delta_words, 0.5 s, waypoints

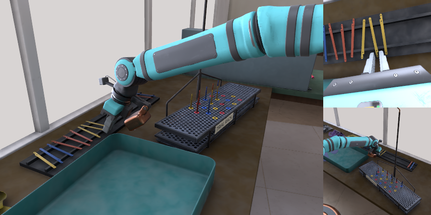R -168 403 760, -40 91 14, 35 0 94, 14. Base. Camera 438, 1 39 92, 100 -2 0

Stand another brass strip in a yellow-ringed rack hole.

R down 5 close 3 B500500500
